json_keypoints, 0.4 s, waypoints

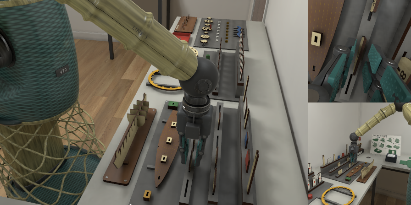R 756 -96 55, -1 1 -100, 95 30 0, 22. Base. Camera 960 -615 591, -43 71 -56, 86 52 -1
{"arm": {"points": [756.3, -96.5, 174.6, 735.5, -102.2, 54.7, 775.6, -89.6, 54.6]}, "base": [0.0, 0.0, 0.000]}

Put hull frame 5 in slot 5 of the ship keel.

{"arm": {"points": [754.8, -96.6, 166.3, 734.7, -102.4, 46.3, 774.7, -89.6, 46.3]}, "base": [-0.2, 0.0, 0.000]}
